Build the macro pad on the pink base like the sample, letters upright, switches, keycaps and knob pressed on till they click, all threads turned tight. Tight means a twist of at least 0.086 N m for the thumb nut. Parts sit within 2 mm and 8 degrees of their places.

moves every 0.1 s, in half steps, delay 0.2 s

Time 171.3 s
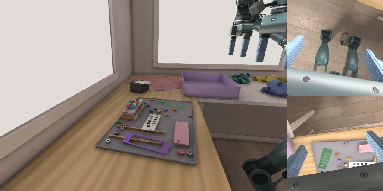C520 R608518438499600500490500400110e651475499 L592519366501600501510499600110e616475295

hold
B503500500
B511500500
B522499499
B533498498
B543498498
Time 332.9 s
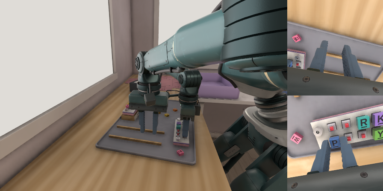C520 R540587384500600500523500597020e532529459 L505571361501600500403500523028e532497293

R479492553500488500508 L503502501500504500500
R468496580500482500500 L518512504500518500500
R460498600500478500500 L540526509500536500500e498506501
R457498610500476500500 L560538512500556500500e497506503
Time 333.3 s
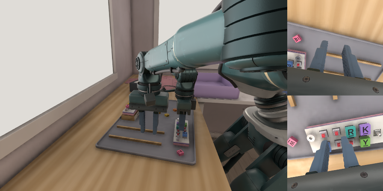C520 R537584392500600500517500599027e533527466 L505572361500600500404500526028e532497293

R456498610500476500500 L574542515500572500500
R455498608500476500500 L581544517500578500500
R456498606500476500500 L578544516500574500500
R457498610502476499500 L567546514499562498500
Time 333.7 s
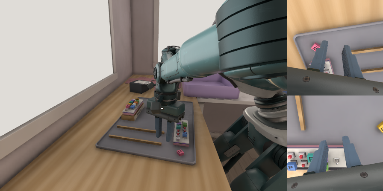C520 R527584417500600499499501600028e539522489 L520580364500600500426500567028e531499293

R455498608502476499500 L548542510501546497500
R455498608500476500500 L527526505502524499500
R456498610500476500500e551480551
R457498608501474502500e545480541
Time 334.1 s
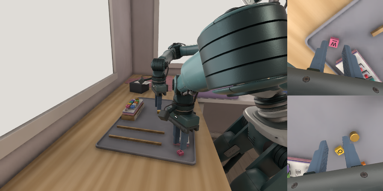C520 R517583441500600499481501598028e551519506 L533589366501600501460500592028e529505296

R455500608501474502500
R455502608502476499500
R456500610502476499500
R457500608501476502500
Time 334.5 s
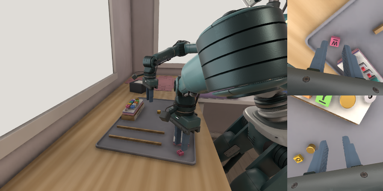C520 R507583465500600499463501593028e562515515 L533590366501600501461500592028e528505297

R458504605501476502500
R464522588500478500500
R475536565500484500500
R487528533
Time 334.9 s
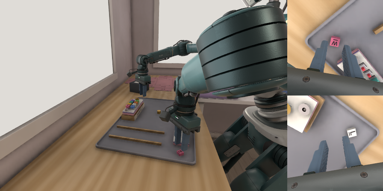C520 R498584489499600499447500585028e566515519 L533590366501600501460500592028e528505296

R495510508
hold
hold
hold
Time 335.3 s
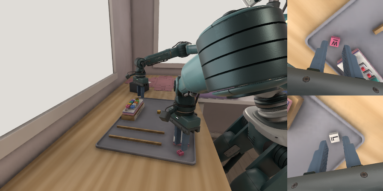C520 R495588495500600499443501582028e566517518 L533590366501600501460500592028e528505296

hold
hold
R499500498
hold
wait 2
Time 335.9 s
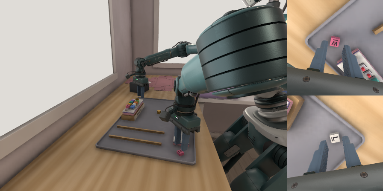C520 R495588495499600499443500582028e566517518 L533590366501600501460500592028e528505296

L500518500
L500532500
L500528500
L500514500500500500472
hold
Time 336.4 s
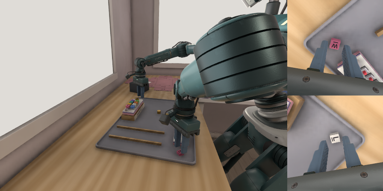C520 R495588495499600499443500582028e566517518 L533593366501600501460500592028e528507297

hold
hold
R500502500
R500516500 L500494500
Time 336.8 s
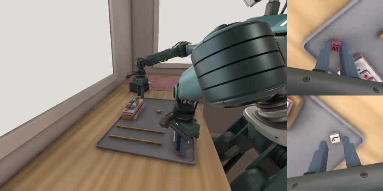C520 R495588495499600499443500582028e566517518 L533595366501600501460500592017e528508298

R502530499 L500488500500496500500e500488504
R502528499 L500478506500476500500
R501516502500500500472 L501470515500450500500
L502468523500422500500
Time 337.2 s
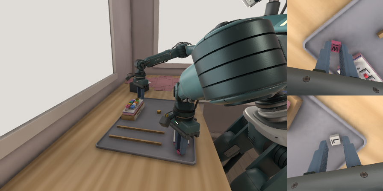C520 R495592495499600499443500582028e565518518 L533594366501600501459500591017e528507298

L503470526500404500500
R500500500 L502478529500396500500e488504524
L503490531500394500500e484506527
L503494531500392500500e483510530
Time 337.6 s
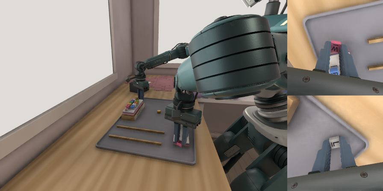C520 R495594495499600499443500582017e565519517 L534587371501600501417500556017e526507300

L502494529500394500500e487512528
L502494529500392500500e488514526
L503494531500392500500e488516526
L502496529500394500500e490516529
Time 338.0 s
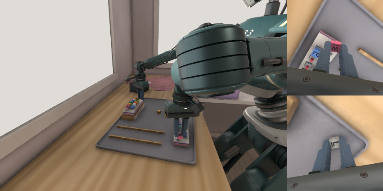C520 R495594495499600499443500582017e565519517 L534585378501600500402501479017e523509306

L502498529500398500500e490516525
L503500525500414500500e492512524
L502502516500436500500
L501508508500464500500
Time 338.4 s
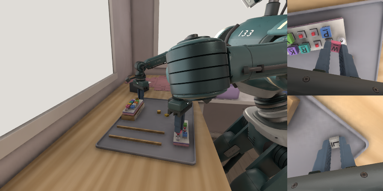C520 R495594495499600499443500582017e565519517 L535584384501600500448501415017e521512312

L501514502
L500510500
hold
hold
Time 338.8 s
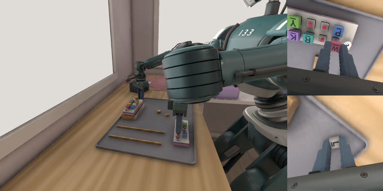C520 R495594495499600499443500582017e565519517 L535585387501600500476501403017e520514314

L500502500
L500506500
L500510500
L500512500
hold
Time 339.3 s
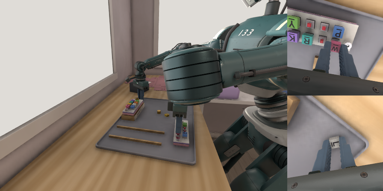C520 R495594495499600499443500582017e565519517 L535587387501600500476501403017e520515314

hold
hold
L500512500
L500520500
L500520500
